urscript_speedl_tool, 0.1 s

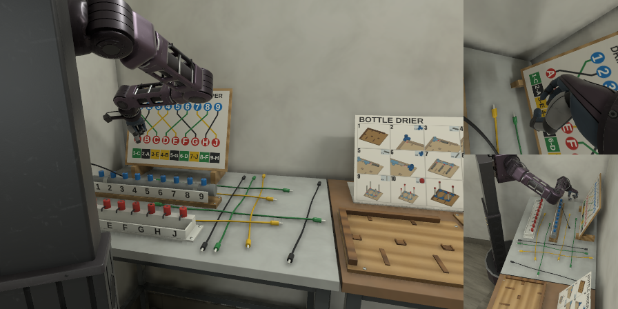R -348 254 1082, 23 97 9, -37 0 93, 11, tips 14 23 90, 15 56 92, 5 36 62, -8 34 55, -18 33 50. Base. Camera 420, 0 27 96, 100 1 0

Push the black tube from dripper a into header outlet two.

speedl(in_tool([0.024, 0.001, 0.098, 0.00, 0.00, 0.00]), a=5)
rq_move(221)
set_thumb([0.000, 0.000, 0.000])
set_index([0.000, 0.000, 0.000])
set_middle([0.000, 0.000, 0.000])
set_ring([0.000, 0.000, 0.000])
set_little([0.000, 0.000, 0.000])
set_base([0.000, 0.000, 0.00])
